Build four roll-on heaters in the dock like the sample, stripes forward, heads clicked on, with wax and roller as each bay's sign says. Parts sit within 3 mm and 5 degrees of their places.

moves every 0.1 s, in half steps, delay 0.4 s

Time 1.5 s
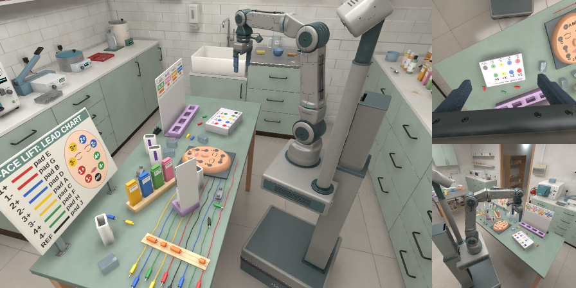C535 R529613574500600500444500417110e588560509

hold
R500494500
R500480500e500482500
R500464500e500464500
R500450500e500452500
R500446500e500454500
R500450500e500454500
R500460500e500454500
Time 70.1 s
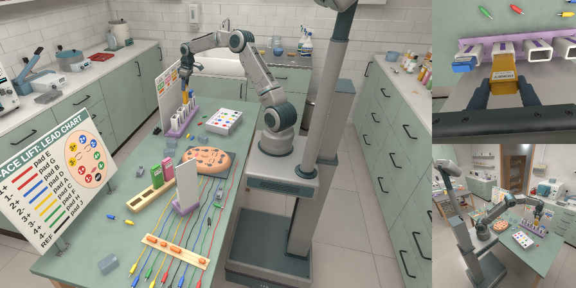C535 R449658612483598505475501403045e525575556

R500540502
R500526500
R500512500500500500500
hold
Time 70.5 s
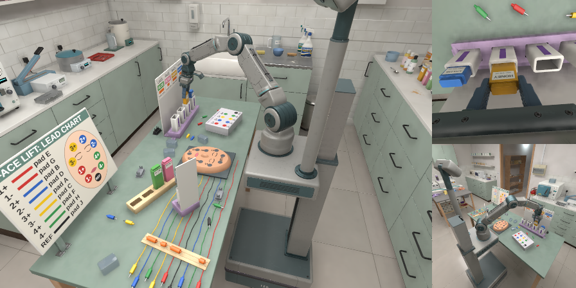C535 R449669612483598505475500403045e524578558

hold
R500500500500500500510
hold
hold
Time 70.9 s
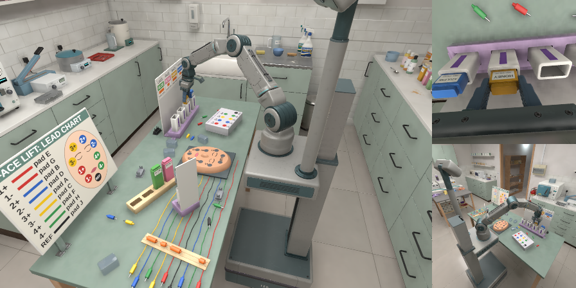C535 R449674612483598505475500403045e523581560

hold
hold
hold
R500480498
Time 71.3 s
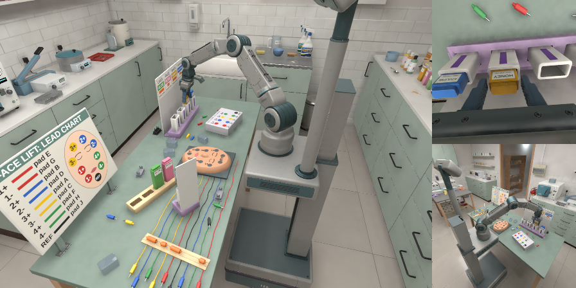C535 R449674612483598505475500403055e523581560

R502460498
R504450494
R506456484500502500500
R505460458500504500500
R506458428500506500500
R503460396500508500500
R501466376500510500500
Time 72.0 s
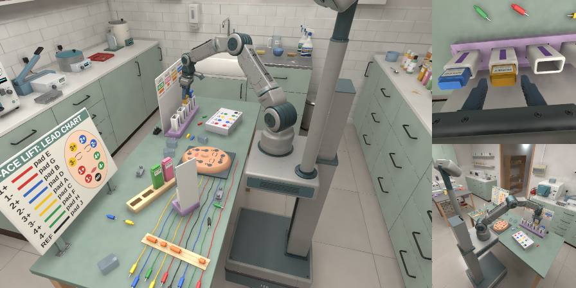C535 R449668612483598505475500403055e524578558

R496474364500510500500
R496480362498510500494
R494486362498512500500
R492490364498512498500
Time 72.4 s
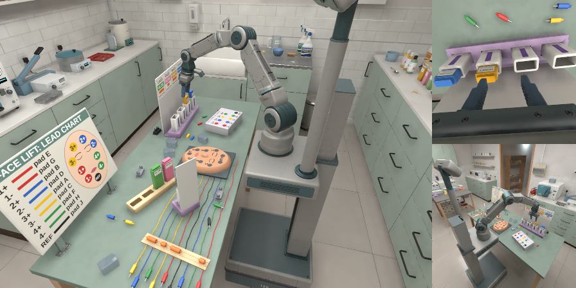C535 R450660599483598506471500404055e527568549

R492492362500512498500
R490494362500510500500
R490496362500510500500e509480446
R490498362498512500500
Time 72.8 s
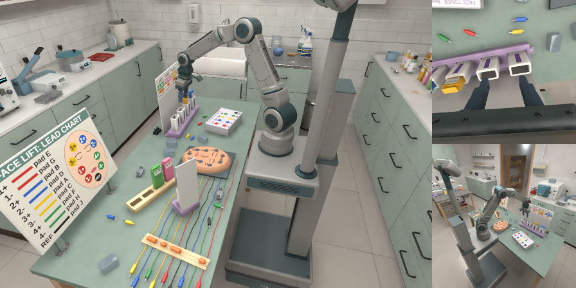C535 R450656572483598507464500407049e530557533

R490500362498512500500
R490502362498512500500
R488506362500512500500
R488508362500512500500
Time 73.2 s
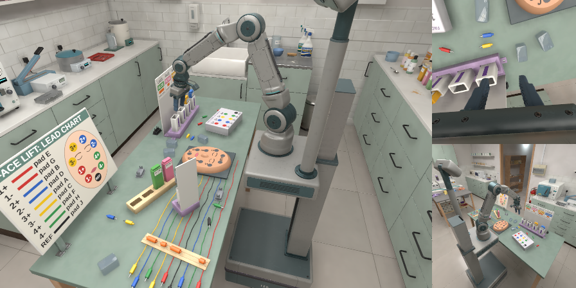C535 R448654544484598508457501410049e531552519

R488512362500512500500
R488514362498512500500
R488520364498512500500
R488524366498510500500
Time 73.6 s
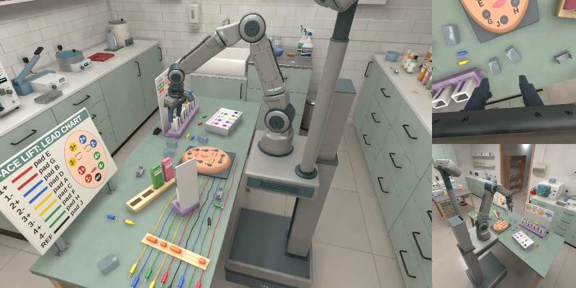C535 R447655516485598509449500414049e531551510

R489532378500510500500
R491538396500508500500
R494540432500506500500
R497534462
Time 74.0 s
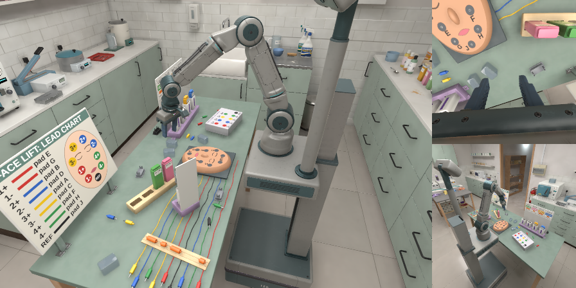C535 R445658489486598510442500419049e525552501

R498520486
hold
hold
hold
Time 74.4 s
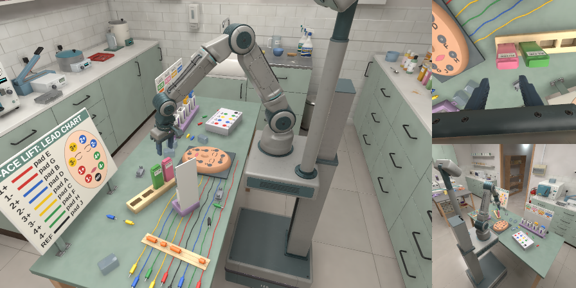C535 R443665468487598511437501422049e517557492

hold
R504516500
R506534500
R506544500
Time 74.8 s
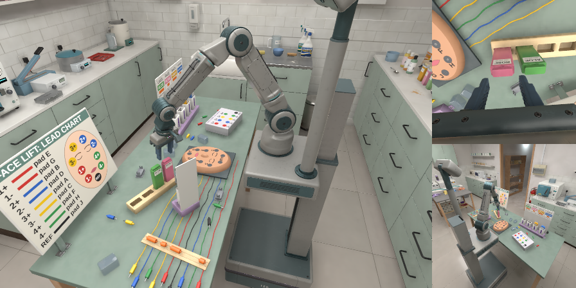C535 R443668466487598511437501422049e515558491

R502540500
R502532500
R500526500e486510502
R500516500
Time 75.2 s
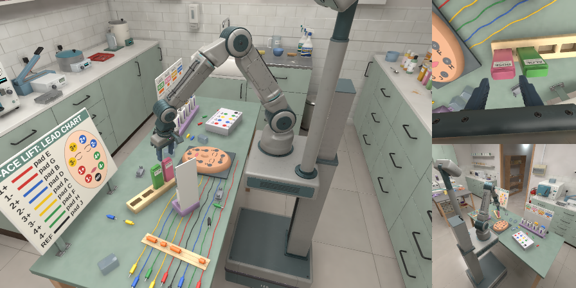C535 R443671466487599511437500422049e514559490

hold
hold
R502500500500500500460
R500500500500500500460
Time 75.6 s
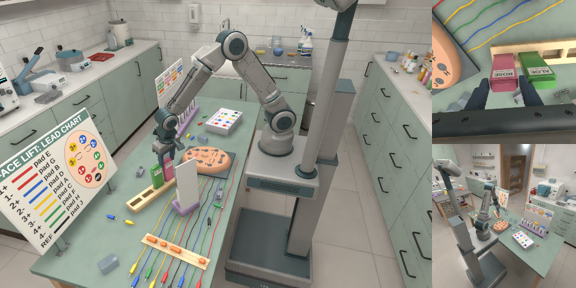C535 R444678466487599511437500422049e511561489

R500500500500500500460
R500500500500500500490
R500500500500500500490
R500500500500500500490
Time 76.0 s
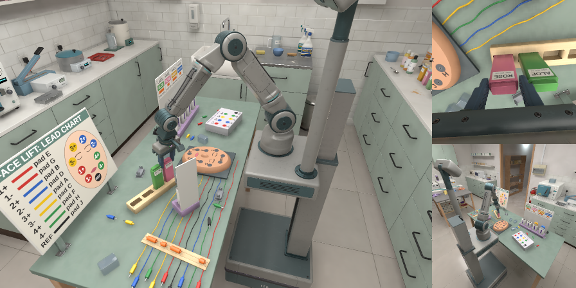C535 R444678466487599511437500422047e510562490

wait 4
R500478500
R500454502
R500436512
R501432530500498500500
R502432562500494500500
R501434596500490500500
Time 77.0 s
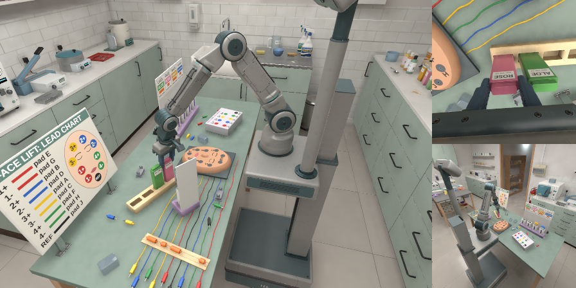C535 R444678466487599511437501422045e511561490

R503442620500488500500
R502448630500488500500
R502454634500488500500
R502458636500488500500
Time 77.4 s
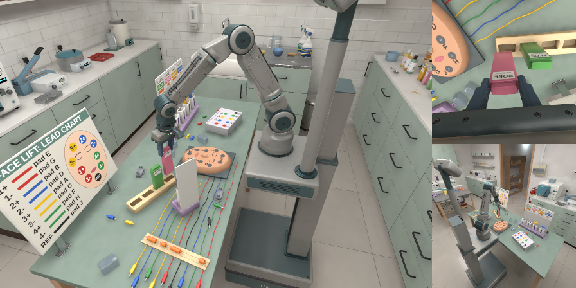C535 R444664471487598511439500421045e518556494

R502462636500486500500
R502466636502486500500
R502468638502486500500
R502472638500486500500e507504550
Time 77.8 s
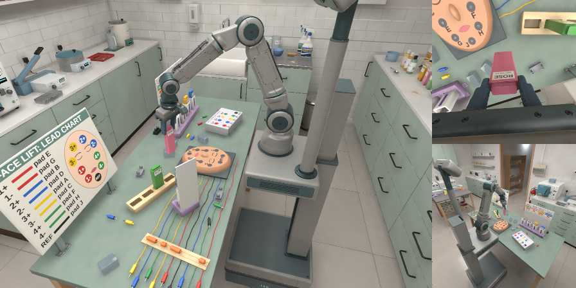C535 R444654496485599509445500416045e528551503

R502476640500486500500e502510556
R502478640500486500500
R502482640502486500500
R502484640502488500500
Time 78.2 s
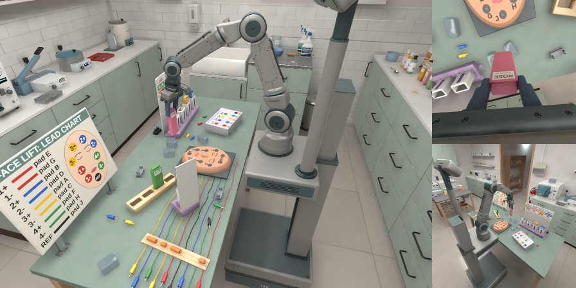C535 R444647524485598508454500411045e532550511

R502492640500488500500
R500496640500486500500
R502508630500486500500
R501518612502490500500
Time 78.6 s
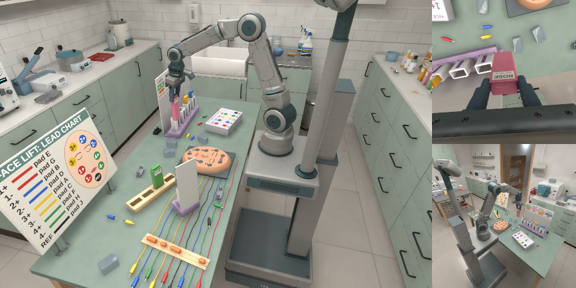C535 R444642552484598506463500407045e532553522

R502528576502494502500
R499530542502496502500
R498520514
hold
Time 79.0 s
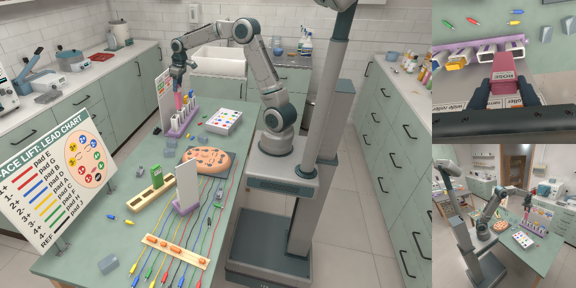C535 R444642580484599504472499404045e528560536

hold
hold
R502498500
hold
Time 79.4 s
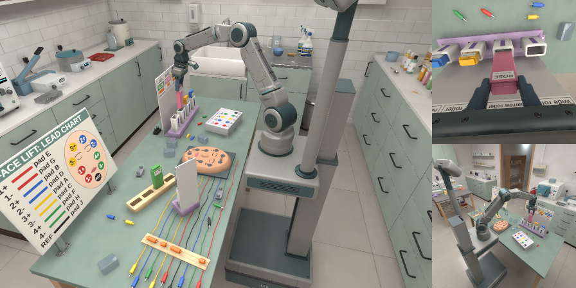C535 R444647591483598504475500403045e525565543

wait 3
R500506500
R500516500
R498522500
R498522500
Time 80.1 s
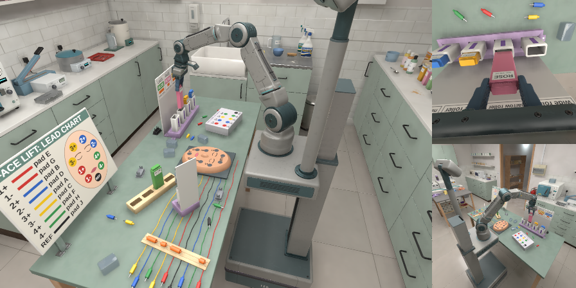C535 R444647590483598505475500403045e526565543

R500524500
R502530500
R502542500
R500552500
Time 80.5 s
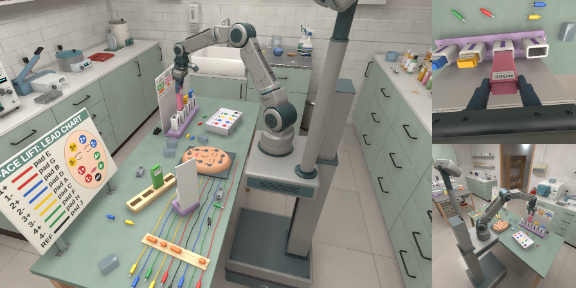C535 R443650590483598505475500403045e525565543

R500558500
R500560500
R500558500
R500550500
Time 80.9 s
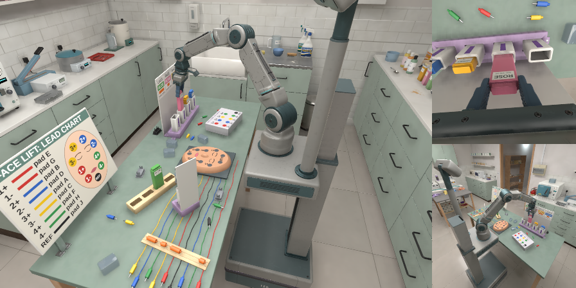C535 R444658590483598505475500403045e524567544

R500538500
R500524500
R502512500
hold
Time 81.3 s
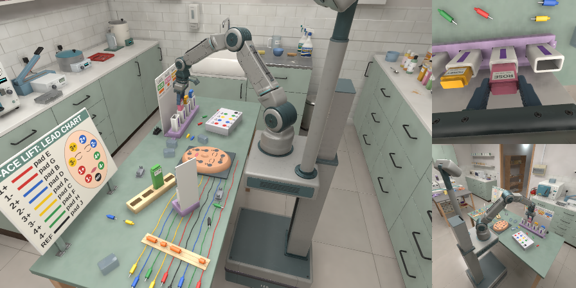C535 R444669591483598505475500403045e521570547

hold
R500500500
R500500500500500498500
hold
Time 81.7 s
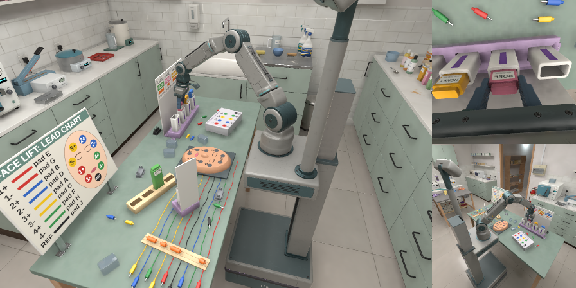C535 R444674591483598505475500403045e520572548

hold
hold
R500500500500500500510
hold
hold
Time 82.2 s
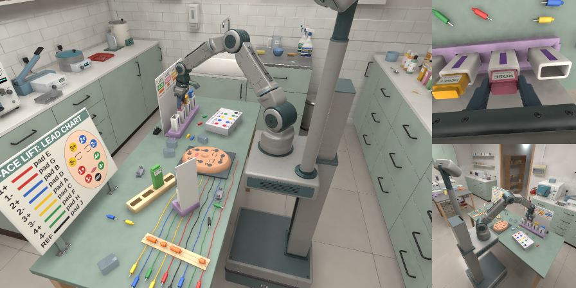C535 R444674591483598504475500403045e519572548

hold
hold
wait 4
R498500500
hold
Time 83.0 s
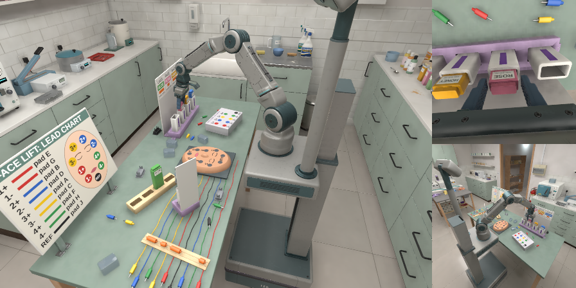C535 R444674591483598504475500403055e519572548

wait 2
R502478500e510494502
R500458498
R500442488
R497444472500502500500
R494450438500506500500
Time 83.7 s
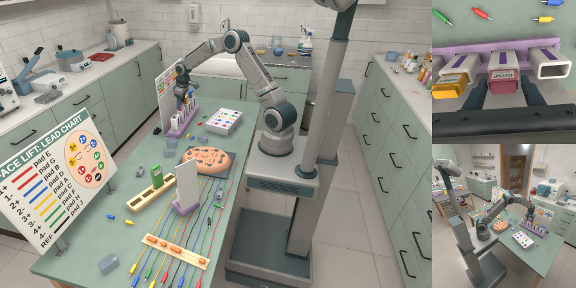C535 R443674591483598504475500403055e519573548

R491456406500508500500
R491464378500510500500
R488472368500512500500
R488480364498514500500
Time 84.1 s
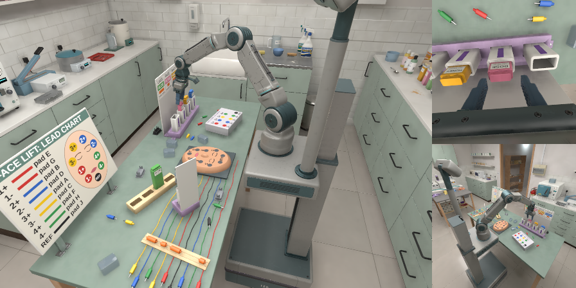C535 R443665588483598505474500403055e522569546

R488486364498512500500
R488490362500512500500
R488492362500512500500
R488494362500512500500
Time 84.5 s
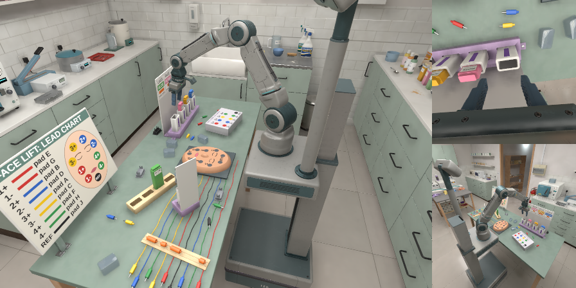C535 R442657566483598506468500405055e524560532

R488498364498512500500
R488500362498512500500
R488502362500512500500
R488504362500512500500
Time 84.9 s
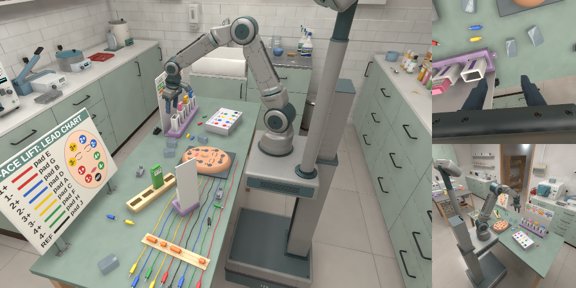C535 R439655539484598508459500409055e525555518

R488508362500512500500
R486510364498512500500e471512457
R488514364498512500500e467516457
R488520364500512500500
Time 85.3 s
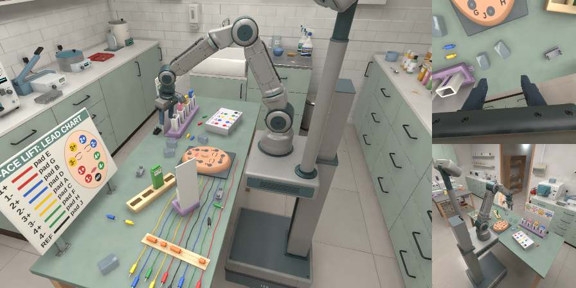C535 R437654511484598509452500412055e524554507

R488526366500512500500
R489532378500512500500
R491538398498510500500
R494540432
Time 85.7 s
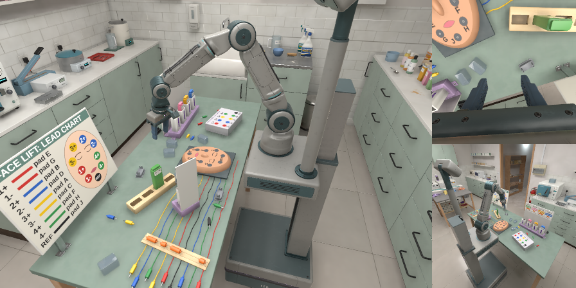C535 R435656484485598510444500417055e519556498

R497536462500502500500
R500522486
hold
hold
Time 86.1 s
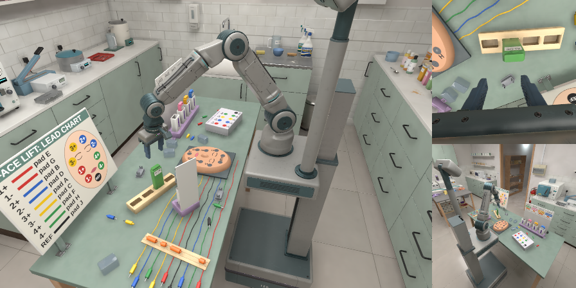C535 R433663459487598511438500422055e511562486

hold
hold
R502516500500502500500
R506534500
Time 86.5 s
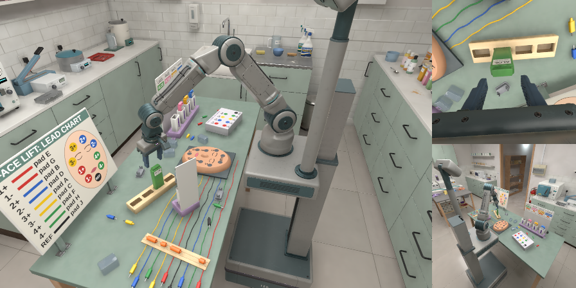C535 R433668454487598511437501422055e508564483

R506544500500502500500
R502540500
R500534502
R500528502
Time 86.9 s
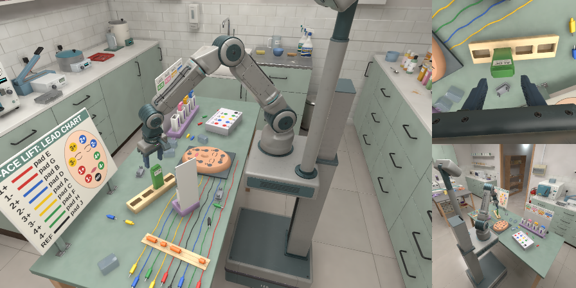C535 R434670454487598511436500423055e508564483

R500514500
hold
R500500500
R500500500500500500460
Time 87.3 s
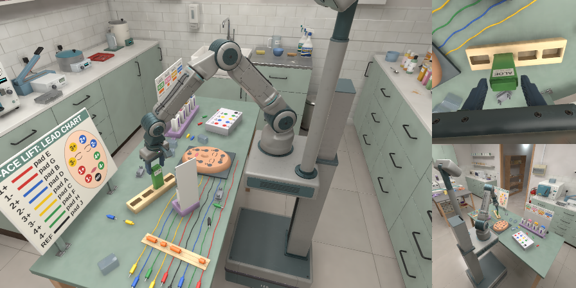C535 R434677454487598511436500423055e505567482

R500500500500500500460
R500500500500500500460
R500500500500500500490
R500500500500500500490
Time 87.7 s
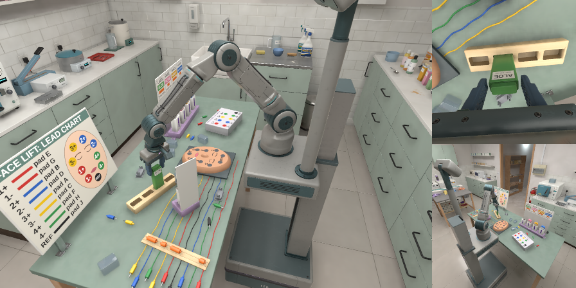C535 R434679454487598511436500423052e504568481

R500500500500500500490
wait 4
R500476500
R500452502
R500432514
R503430534500496500500
R504428568500494500500
R505430600500490500500
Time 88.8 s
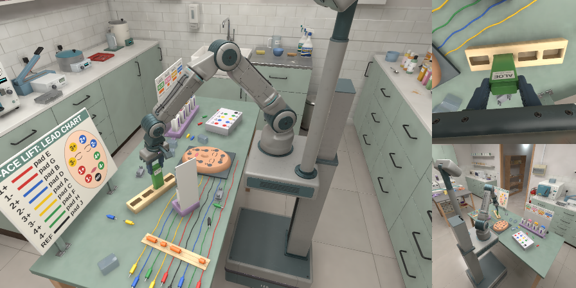C535 R434676454487598511436500423045e505567481

R505436624500486500500
R508446634500486500500
R506452638500486500500e542476563
R508456640500486500500
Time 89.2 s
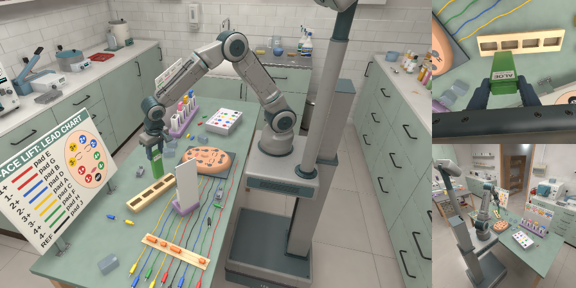C535 R434662463486598511438500421045e511561486

R506460640500484500500
R508466640500484500500
R506468640502484500500
R506472642502484500500
